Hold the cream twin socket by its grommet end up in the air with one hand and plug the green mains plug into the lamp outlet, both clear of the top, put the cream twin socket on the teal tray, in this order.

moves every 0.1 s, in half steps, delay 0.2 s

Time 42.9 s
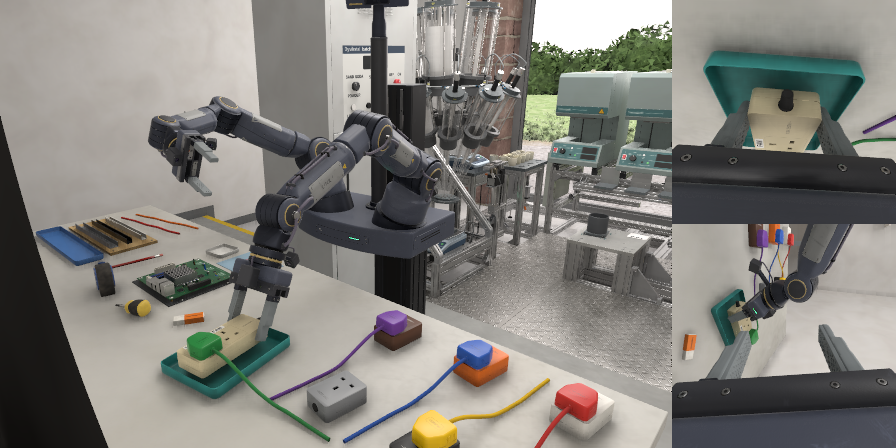C519 R431559509562533429531406484072e415537627 L455620447472587461581500441066e518540527

L502510501
L500506502
L500502502
hold
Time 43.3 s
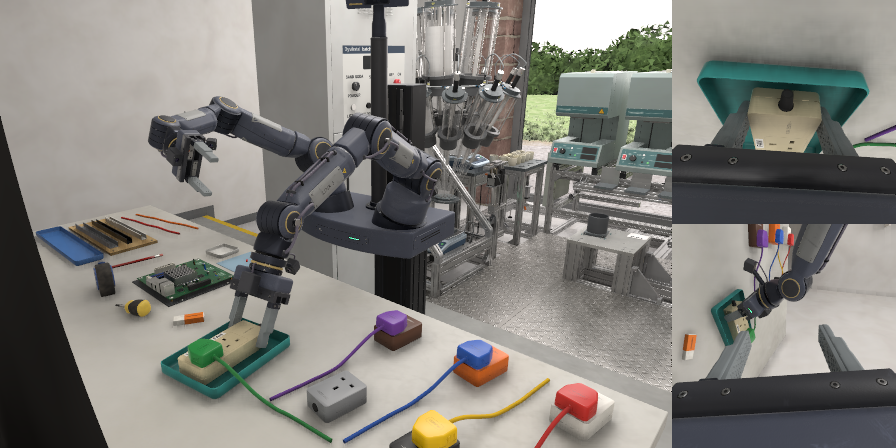C519 R432559509562533429531406484072e415537627 L455623447472587461581500441066e518541526

hold
hold
L502500501500500500510
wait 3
L500498502
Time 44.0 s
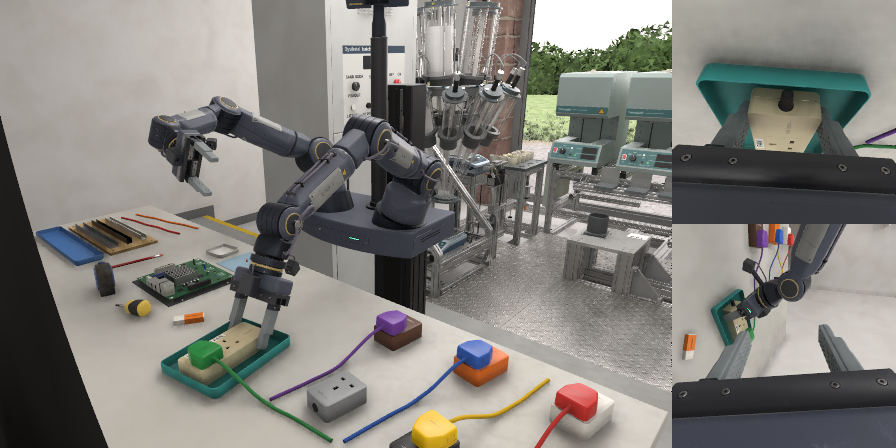C519 R432559509562533429531406484072e415537627 L455623447472588461581500441076e518541526

L501480504
L503456505
L506432509
L509418512
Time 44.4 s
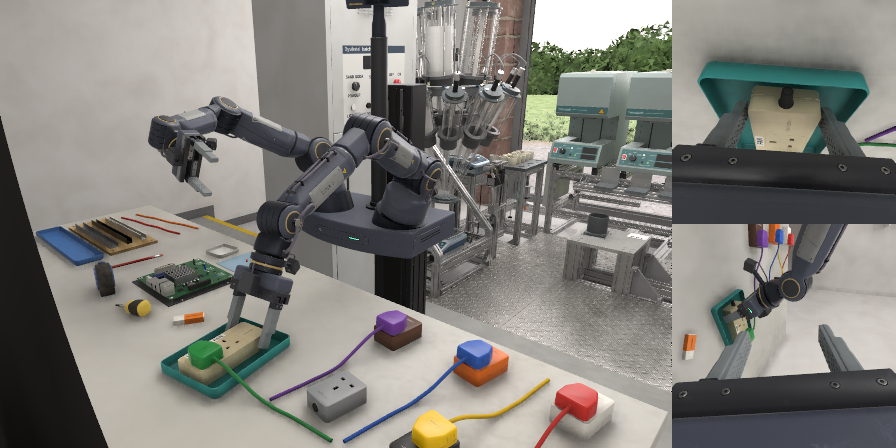C519 R431559509562533429531406484072e415537627 L456620447472587461581500441076e519539527

L512410516
L515402519
L512412518
L511432514
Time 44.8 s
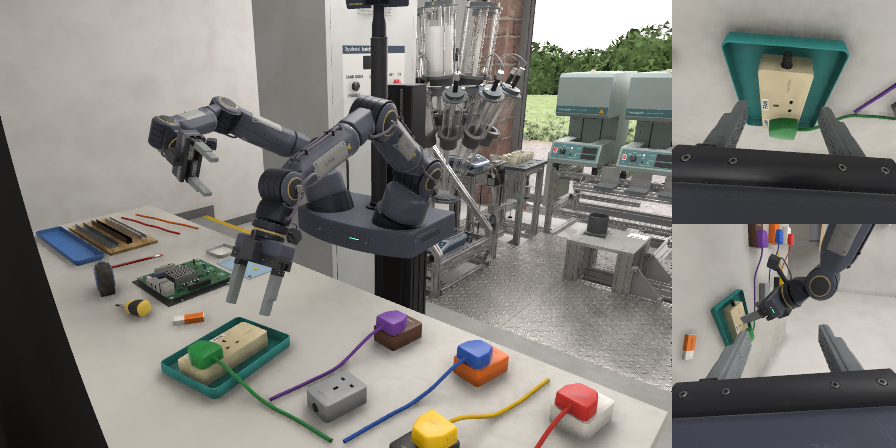C519 R432559509562533429531406484072e415537627 L458602450471587461581500441076e523528531

L506462509
hold
hold
hold
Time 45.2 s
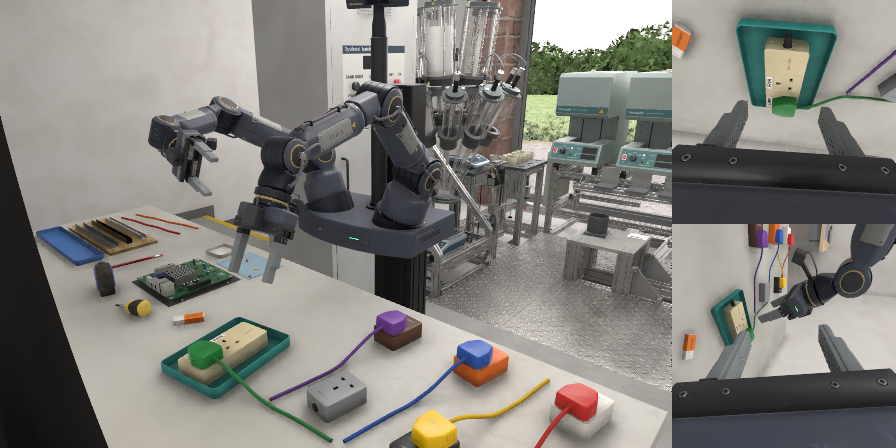C519 R431559509562533429531406484072e415537627 L459592452471587461581500441076e525524534

hold
hold
hold
L503500503
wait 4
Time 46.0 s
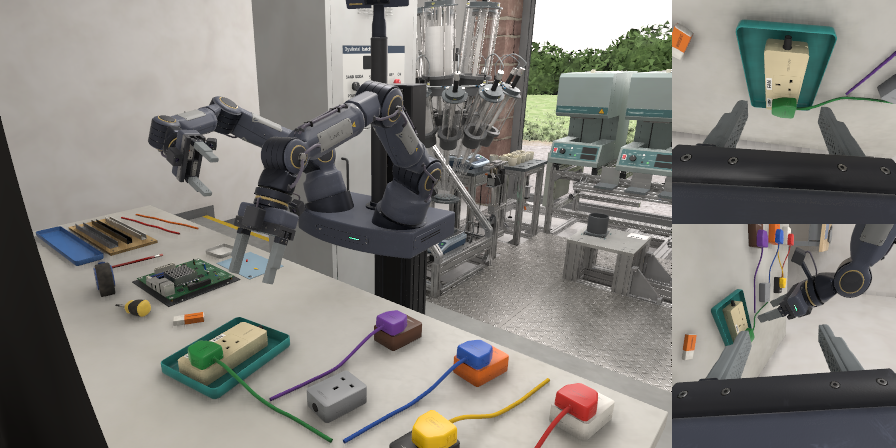C519 R432559509562533429531406484072e415537627 L459593452472587461581500441076e525524534

hold
hold
hold
hold
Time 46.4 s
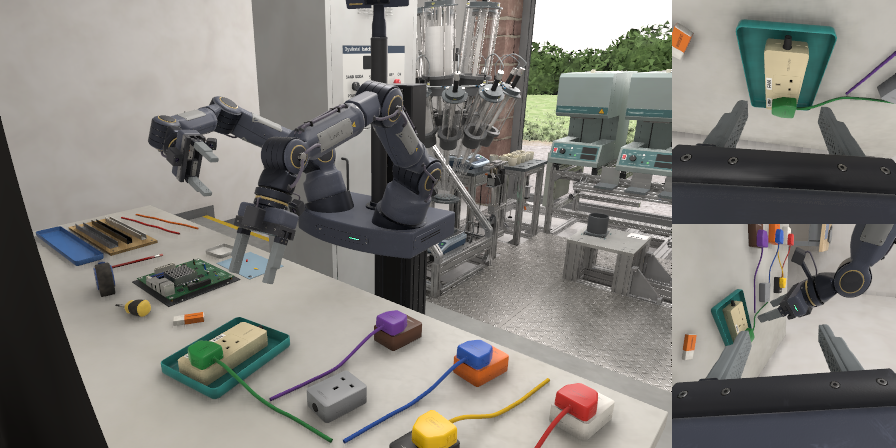C519 R432559509562533429531406484072e415537627 L459593452471587461581500441076e525524534

hold
hold
hold
hold
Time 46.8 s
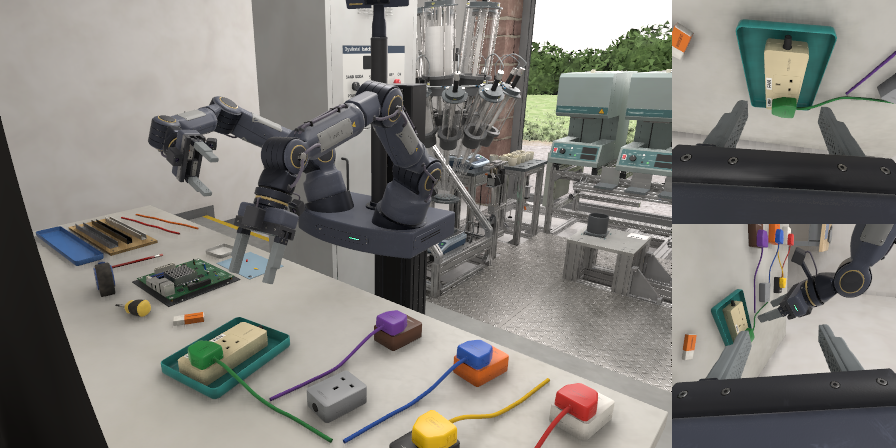C519 R432559509562533429531406484072e415537627 L459593452471587461581500441076e525524534

done
